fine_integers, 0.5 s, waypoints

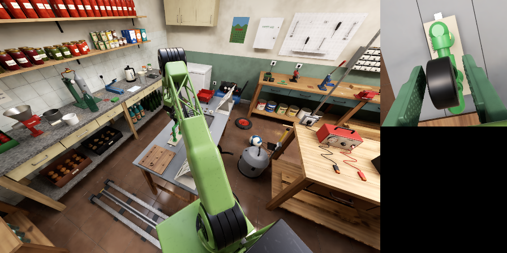R 931 -208 243, 20 -29 -93, -81 -58 0, 46. Base. Camera 13 154 1041, 65 -36 -67, -49 -87 0
93148,-20820,24311,26088,-13452,4776,4614,0,0,0

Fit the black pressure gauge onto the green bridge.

92149,-19524,30088,26590,-12493,5335,4614,5,-11,0
